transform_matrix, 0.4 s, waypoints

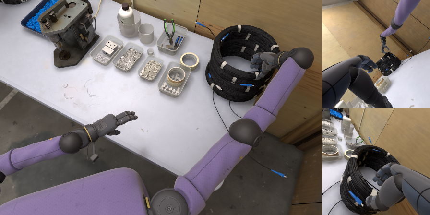R 499 -748 209, -4 14 -99, 98 -20 -7, 39, tips 17 13 105, 26 67 106, 7 67 106. L 457 -195 142, 20 -64 -74, -20 71 -67, 83, tips 17 12 104, 26 -92 106, 7 -92 106. Camera 120 -230 940, 41 -13 -90, -29 -96 1
right matrix: 0.211 0.976 -0.044 0.499 0.969 -0.203 0.143 -0.748 0.131 -0.073 -0.989 0.209; gripper: 0.039; thumb: 0.017 0.013 0.105; index: 0.026 0.067 0.106; middle: 0.007 0.067 0.106
left matrix: -0.959 -0.201 0.201 0.457 -0.284 0.711 -0.643 -0.195 -0.014 -0.673 -0.739 0.142; gripper: 0.083; thumb: 0.017 0.012 0.104; index: 0.026 -0.092 0.106; middle: 0.007 -0.092 0.106

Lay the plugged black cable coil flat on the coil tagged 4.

right matrix: 0.211 0.977 -0.039 0.464 0.969 -0.203 0.142 -0.732 0.130 -0.068 -0.989 0.241; gripper: 0.038
left matrix: -0.959 -0.201 0.201 0.457 -0.284 0.711 -0.643 -0.195 -0.014 -0.674 -0.739 0.142; thumb: 0.016 0.011 0.104
